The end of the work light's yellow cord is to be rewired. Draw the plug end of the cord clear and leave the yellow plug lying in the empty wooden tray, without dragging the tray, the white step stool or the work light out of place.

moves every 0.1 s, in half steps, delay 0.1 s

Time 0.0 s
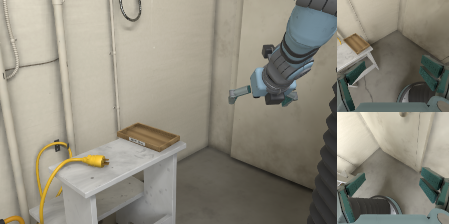C521 R720556472480561576596529502120e756475397 L558570459496562578600497508120e553498367

hold
L496502499
L484510500496496499500
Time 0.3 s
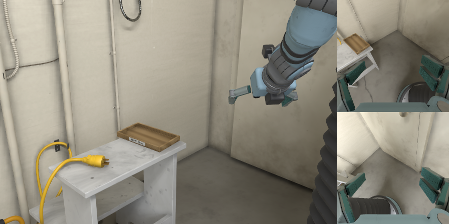C521 R721556472480561576596529502120e756475397 L557571459496562578600497508120e552498367

L463524500489490496500
L434538498482484494500
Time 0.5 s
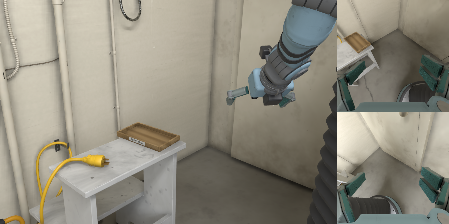C521 R721556472480561576596529502120e756475397 L554573459495565576599496511120e550499369

L403548499476478493500
L372550497470468494500
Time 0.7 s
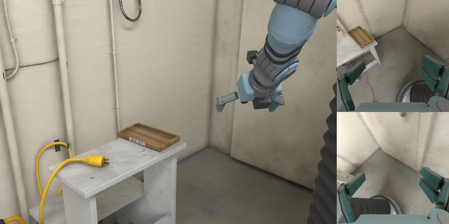C521 R721556472480561576596529502120e756475397 L547577459492569572599494516120e547498371

L346540499467460497500
L322520502465452500500
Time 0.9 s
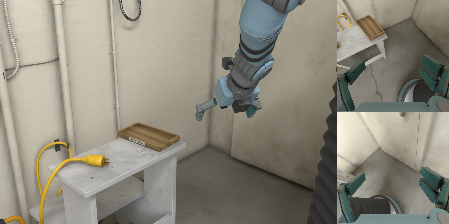C521 R720556472480561576596529502120e756475397 L533582459487577563596494528120e539497377

L301494507466442503500
L296462512468436505500
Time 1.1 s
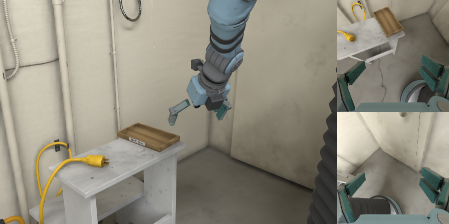C521 R720556472480561576596529502120e756475397 L514583460477584549589497545120e530494386

L305428518475432506500
L327398524485432505500
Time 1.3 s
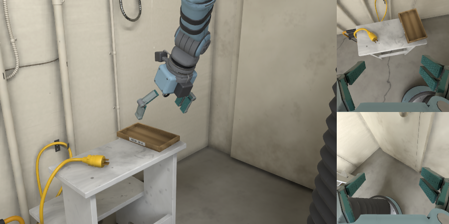C521 R720556472480561576596529502120e756475397 L492578461467588534576504565120e521488396

L353378528493434504500
L384368532500440500500
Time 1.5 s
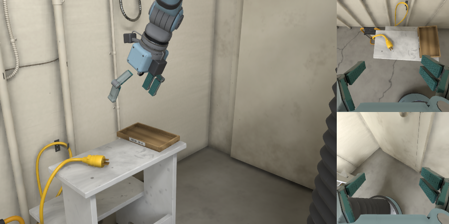C521 R720556472480561576596529502120e756475397 L471563465459589518554507584120e513475410

L411368534506446499500
L439386532508458498500
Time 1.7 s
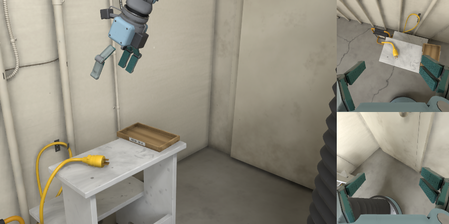C521 R720556472480561576596529502120e756475397 L463553468458590513540506592120e511470414

L461406527508468498500
L478438519506480499500
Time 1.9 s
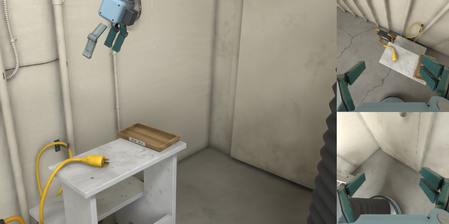C521 R721556472480561576596529502120e756475397 L458541471457590510526502596120e510462419

L490470508504490499500
hold
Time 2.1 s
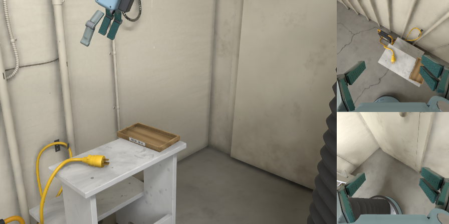C521 R721556472480561576596529502120e756475397 L456535473458590509520500598120e510458422

hold
hold
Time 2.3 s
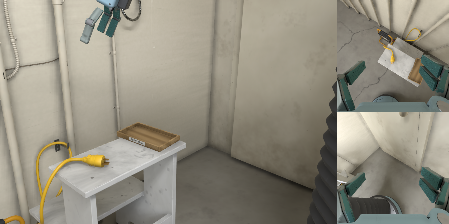C521 R720556472480561576596529502120e756475397 L456535473458590509519500598120e510458422

hold
R500502500 L502502500
R500508500e500508500 L502508500e500510498
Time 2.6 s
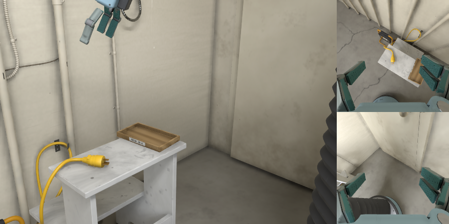C521 R720556472480562576596529502120e756475397 L456535473457590509519500598120e510458422

R500514500e502514502 L500516500e500520498
R500524500e503522503 L500524500e500528500
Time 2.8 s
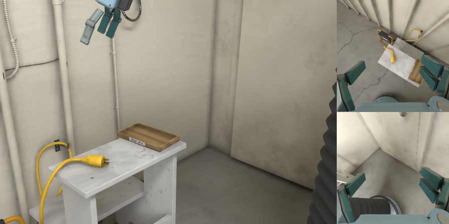C521 R721557472480562576596529502120e756477397 L456536473457590509520500598120e510460421

R500532500e503530503 L498530500e500532500
R500540500e500540500 L500538502e500540500
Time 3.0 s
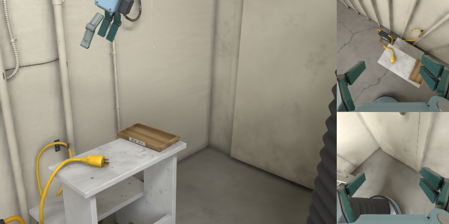C521 R720559472480562576596529502120e756478397 L456539472457590509520500598120e510462421

R500546500e497548495 L500546502e500548498
R500552500e491558488 L500552500e501560494
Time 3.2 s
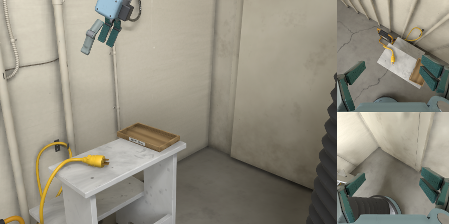C521 R721564472480562576596529502120e755485396 L456544473457590509520500598120e510469421

R500552500e492556490 L498552500e500562492
R500548500e497550495 L498550500e501556496
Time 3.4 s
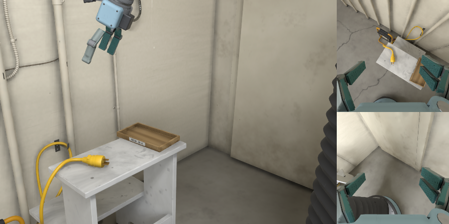C521 R721570472480561576596529502120e754491395 L456550472457590509520500598120e510476420

R500548500e500548498 L498548502e502552498
R500546500e500544502 L500546502e500544500
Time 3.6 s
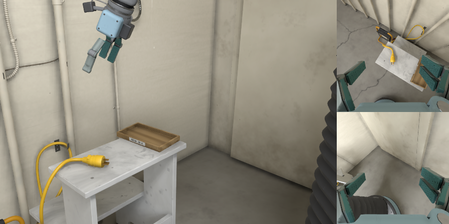C521 R721574472480561577596529502120e754494395 L456554472457590509520499598120e510478420

R500546500e500546498 L500548502e502550498
R500548500e500546498 L500548502e500550498
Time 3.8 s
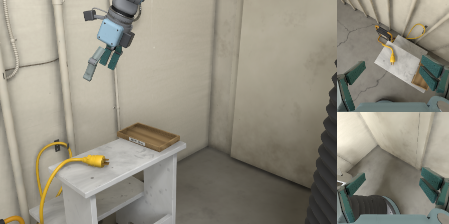C521 R720580472480561576596529502120e754502394 L456560472457590509520499598120e510486420

R500546500e500546500 L498548502e500548500
R500546500e500544502 L498546500e500544500
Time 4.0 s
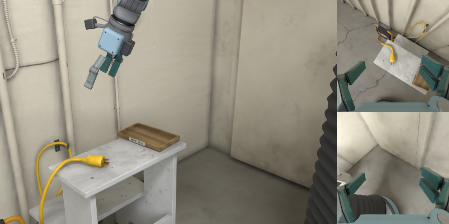C521 R720585472480561576596529502120e754507394 L456565473457590509520499598120e510492420

R500546500e500546500 L498546500e500546500
R500548500e500546498 L500546502e500546500
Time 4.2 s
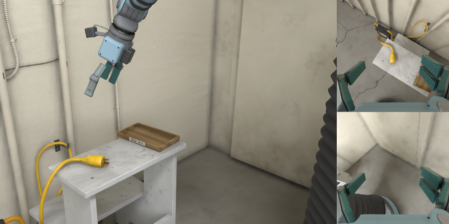C521 R720589472480561576596529502120e754509394 L456569472457590509520499598120e510494420

R500546500e500546500 L500548502e500546500
R502546500e500546500 L500548500e500546500
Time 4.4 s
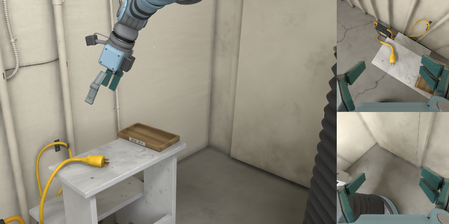C521 R720594472480561576596529502120e754514394 L456574473457590509520499598120e510499420

R500546500e500544500 L498546500e500544500
R500546500e500546500 L498546502e500542502
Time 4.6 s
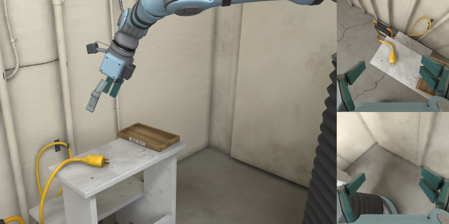C521 R721600472480561576596529502120e754522394 L456580472457590509520499598120e510507420

R500544500e503544503 L500546502e498536502
R500546500e500544500 L500546500e500542500
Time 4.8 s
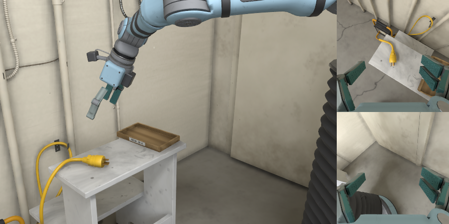C521 R720605472480561576596529502120e754527395 L456585473457590509520499598120e510511420

R500548500e497548497 L500548500e500550498
R500548500e500548498 L498548500e500548500
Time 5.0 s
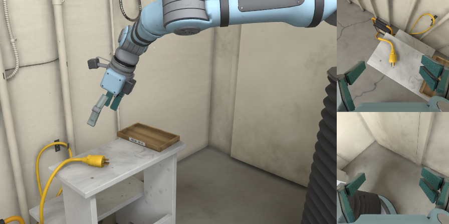C521 R720610472480561576596529502120e754532394 L456590472457590509520499598120e510517420

R500546500e500546500 L498548502e500546500
R502548500e500546502 L500548502e500544500
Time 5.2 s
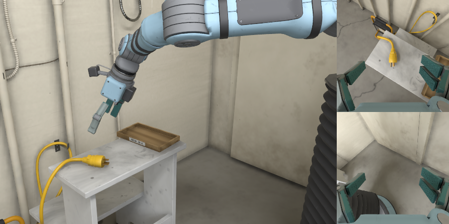C521 R720615472480561576596529502120e754537395 L456595472457590509520499598120e510522420

R502546500e500544502 L500546502e500540502
R500544500e503542503 L500544500e499536504
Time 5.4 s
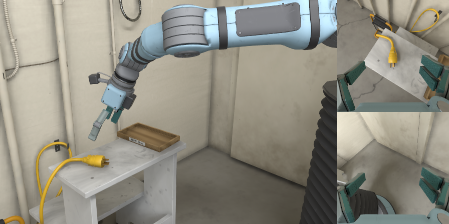C521 R721621472480561576596529502120e754542395 L456600473457590509520499598120e510526420

R500538500e506536509 L498540500e499528506
R500532500e512526516 L498532502e500524508
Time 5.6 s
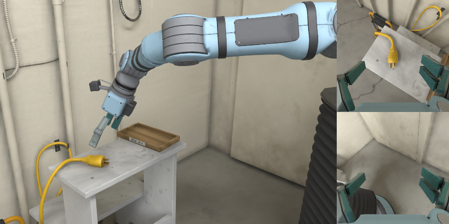C521 R720625472480561576596529502120e755546396 L456605472457590509520500598120e510530421

R500524500e506520511 L500524502e499520504
R500516500e500516502 L500516500e500516502
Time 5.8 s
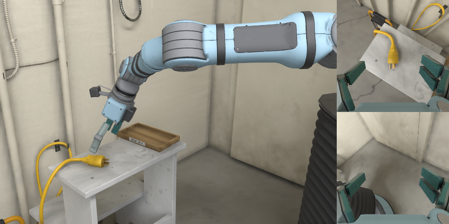C521 R720628472480562576596529502120e756548397 L456608473457590509520500598120e510532422

R500508500e497508497
hold
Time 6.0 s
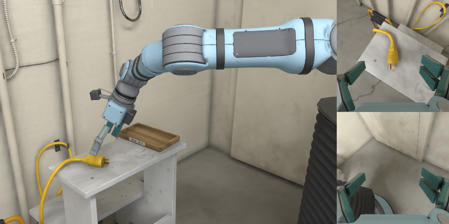C521 R720629472480562576596529502120e756549397 L456609473457590509520500598120e510533422

hold
L491516496500500502460e504568483
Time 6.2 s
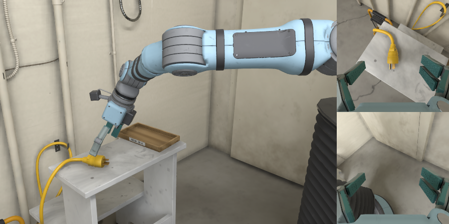C521 R720630472480562576596529502120e756549397 L456609473457590509520500598120e510533422

L486534501498502500460
L487548507500502500460
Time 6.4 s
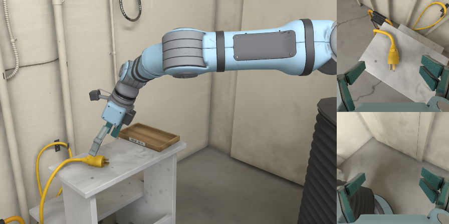C521 R721630472480561576596529502120e756549397 L454611472457590509520500598116e511545420

R500500500 L487550507500502502460
L487542505500502502472
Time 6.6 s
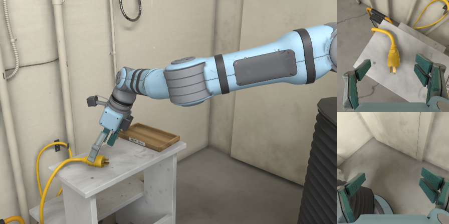C521 R720630472480562576596528502120e756549397 L453616473458590509521500598081e514552422

L489530505
L494520501
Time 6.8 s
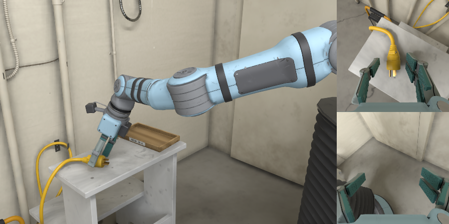C521 R720630472480562576596529502120e756549397 L452620473458590509521500598064e515556425

hold
L498502500
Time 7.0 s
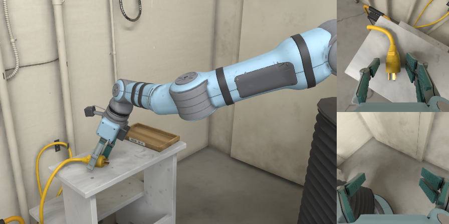C521 R720630472480562576596529502120e756549397 L451621474458590509521500598064e516557425

hold
hold
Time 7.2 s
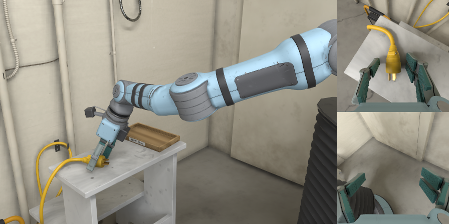C521 R720630472480562576596529502120e756549397 L451622474458590509521500598064e516557425

L502500500498500500460
L502500500498500500460
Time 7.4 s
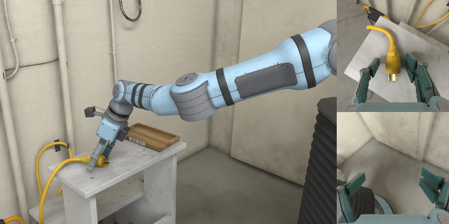C521 R720630472480562576596529502120e756549397 L451622474458590509521500598064e516557425

L500500500500500500460
L500500500500500500460
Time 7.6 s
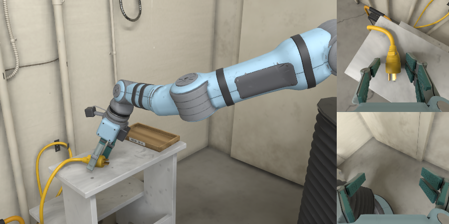C521 R720630472480562576596529502120e756549397 L451622474457590509521501598048e516557425

L500500500500500500461
hold
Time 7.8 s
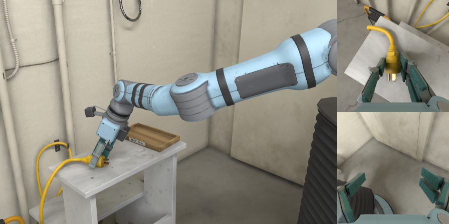C521 R720630472480562576596529502120e756549397 L451622474457590509521501598033e516557425

hold
L498494502
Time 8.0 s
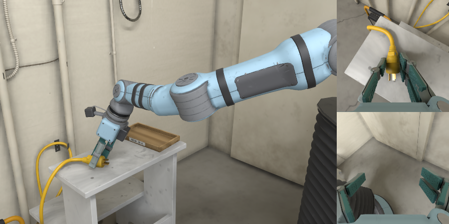C521 R720630472480562576596529502120e756549397 L451622474457590509521501598031e516557425

L495482507500502500500
L496472517500504500500
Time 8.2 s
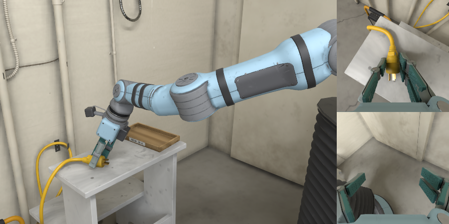C521 R720630472480562576596529502120e756549397 L451621474458590509521501598031e516557426

L497468533500508502500
L499472551500514502500
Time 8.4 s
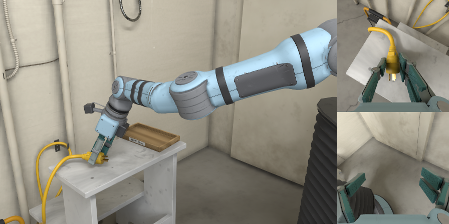C521 R720630472480562576596529502120e756549397 L451619475458590509523500597031e516557427

L505480569500522502500
L511486577503524503500
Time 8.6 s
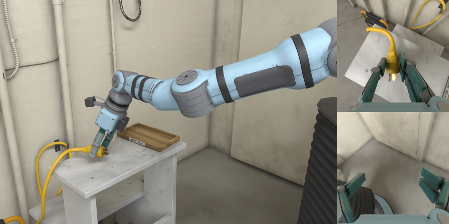C521 R720630472480562576596529502120e756549397 L451615482459590512529501596031e518558435

L516492582503520503500
L526494582502514502500
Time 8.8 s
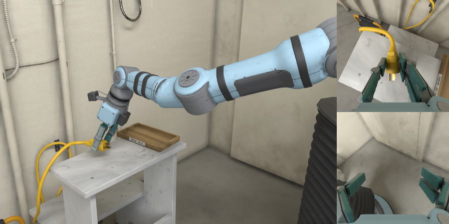C521 R720630472480562576596528502120e756549397 L452614490459590515536501593031e520558442

L540496577
L548498567500502502500
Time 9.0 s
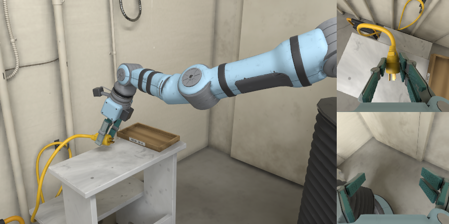C521 R720630472480562576596528502120e756549397 L455614498460590517540500592031e523558449

L555500562500498502500
L560500556
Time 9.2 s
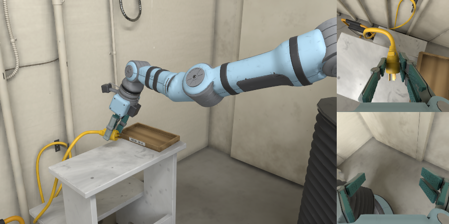C521 R720630472480562576596528502120e756549397 L459614503459590517540501592031e524559451

L563500554502498500500
L560500550502498498500
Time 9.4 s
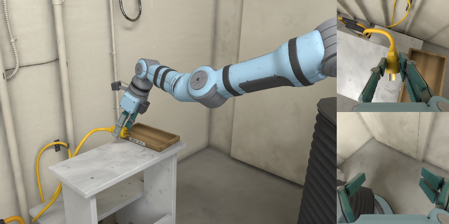C521 R720630472480562576596528502120e756549397 L465614509459590516539501592031e527561454

L554500550502498498500
L549500545500498500500
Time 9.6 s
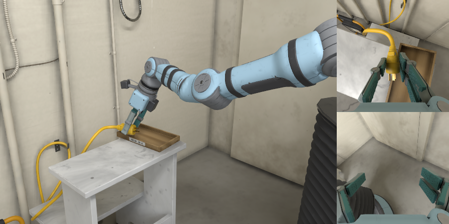C521 R720630472480562576596528502120e756549397 L472614515459590516538501593031e530563457

L541500538
L531500530
